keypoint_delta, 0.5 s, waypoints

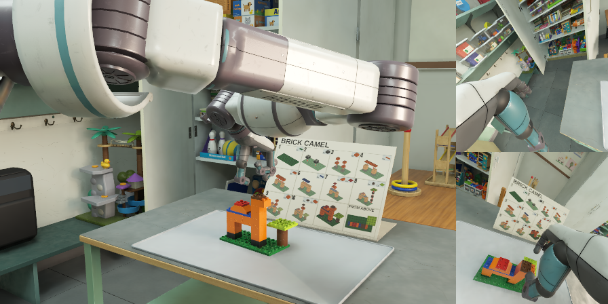R 75 322 1283, 0 100 4, 79 -3 61, 32, tips 23 22 137, 24 95 139, 9 54 92. L -435 56 1384, 0 100 0, 14 0 -99, 119, tips 22 14 152, 30 -130 154, 6 -130 154. Camera 522, 0 18 98, 100 1 0

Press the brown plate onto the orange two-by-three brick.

R436465450496500498503499504t500498503i499501502m500500499 L500500500
